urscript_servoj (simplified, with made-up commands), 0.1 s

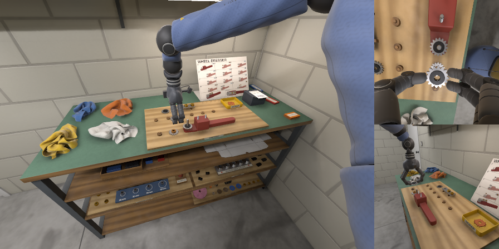R joints 125 19 -119 104 -66 27 -17, 742 -26 102, 1 0 -100, -99 -16 -1, 41, tips 0 -32 159, 15 31 160, -15 32 160. Torso joints 521. Camera 143 -14 511, 79 -9 -60, -12 -99 0
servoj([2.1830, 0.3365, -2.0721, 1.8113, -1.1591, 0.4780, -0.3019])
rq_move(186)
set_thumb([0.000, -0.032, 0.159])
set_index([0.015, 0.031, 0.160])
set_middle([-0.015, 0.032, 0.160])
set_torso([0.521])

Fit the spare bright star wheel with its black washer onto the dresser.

servoj([2.1989, 0.3756, -2.0933, 1.8143, -1.1722, 0.4861, -0.3482])
rq_move(211)
set_thumb([0.000, -0.025, 0.156])
set_index([0.015, 0.026, 0.159])
set_middle([-0.015, 0.026, 0.158])
